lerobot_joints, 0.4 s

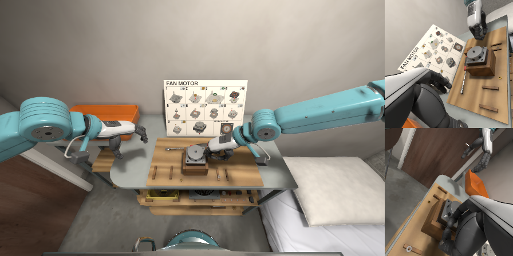R joints 115 39 -132 120 91 -20 -5, 396 -91 126, 0 0 -100, 21 98 0, 1, tips 18 35 106, 19 57 107, 7 44 64. L joints 58 69 -51 136 69 -66 23, 398 207 201, -1 0 -100, -76 64 0, 75, tips 15 -2 124, 24 -92 126, 6 -92 125. Torso joints 316. Base. Head 0 47. Camera 145 1 572, 68 0 -73, 0 -100 0
{"right_j1.pos": 115.0, "right_j2.pos": 39.4, "right_j3.pos": -132.1, "right_j4.pos": 119.8, "right_j5.pos": 90.7, "right_j6.pos": -20.0, "right_j7.pos": -4.6, "right_grip.pos": 1, "right_thumb_x.pos": 17.6, "right_thumb_y.pos": 35.0, "right_thumb_z.pos": 106.2, "right_index_x.pos": 18.5, "right_index_y.pos": 57.0, "right_index_z.pos": 107.3, "right_middle_x.pos": 6.7, "right_middle_y.pos": 44.2, "right_middle_z.pos": 64.3, "left_j1.pos": 58.1, "left_j2.pos": 69.2, "left_j3.pos": -51.2, "left_j4.pos": 136.1, "left_j5.pos": 68.7, "left_j6.pos": -66.1, "left_j7.pos": 23.4, "left_grip.pos": 78, "left_thumb_x.pos": 14.9, "left_thumb_y.pos": -1.8, "left_thumb_z.pos": 124.4, "left_index_x.pos": 24.3, "left_index_y.pos": -91.7, "left_index_z.pos": 125.5, "left_middle_x.pos": 6.3, "left_middle_y.pos": -91.7, "left_middle_z.pos": 125.3, "t1.pos": 316.5, "forward.pos": 0.0, "left.pos": 0.0, "turn_left.pos": 0.0, "pan.pos": 0.0, "tilt.pos": 47.1}

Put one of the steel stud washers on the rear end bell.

{"right_j1.pos": 101.5, "right_j2.pos": 35.7, "right_j3.pos": -114.7, "right_j4.pos": 107.1, "right_j5.pos": 117.2, "right_j6.pos": -38.6, "right_j7.pos": -50.1, "right_grip.pos": 0, "right_thumb_x.pos": 17.9, "right_thumb_y.pos": 38.0, "right_thumb_z.pos": 104.8, "right_index_x.pos": 19.0, "right_index_y.pos": 54.2, "right_index_z.pos": 106.0, "right_middle_x.pos": 6.7, "right_middle_y.pos": 44.2, "right_middle_z.pos": 64.2, "left_j1.pos": 57.7, "left_j2.pos": 69.1, "left_j3.pos": -51.5, "left_j4.pos": 135.9, "left_j5.pos": 68.3, "left_j6.pos": -65.8, "left_j7.pos": 23.3, "left_grip.pos": 78, "left_thumb_x.pos": 14.9, "left_thumb_y.pos": -1.9, "left_thumb_z.pos": 124.4, "left_index_x.pos": 24.3, "left_index_y.pos": -91.5, "left_index_z.pos": 125.5, "left_middle_x.pos": 6.2, "left_middle_y.pos": -91.5, "left_middle_z.pos": 125.3, "t1.pos": 319.2, "forward.pos": 0.0, "left.pos": 0.0, "turn_left.pos": 0.0, "pan.pos": 0.1, "tilt.pos": 47.2}
